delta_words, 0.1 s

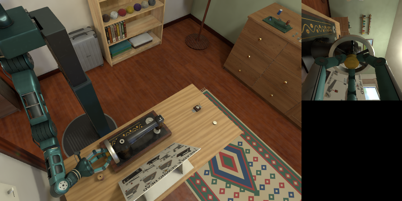R -202 913 261, 82 0 58, 31 -85 -43, 30, tips 0 -24 151, 20 11 151, -20 12 152. Base. Camera 1113, 2 84 55, 100 -3 0

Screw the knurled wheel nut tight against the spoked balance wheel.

R left 2 down 1 tipaway 3 tipleft 2 close 15t500518492i478487487m524486486 B500500500
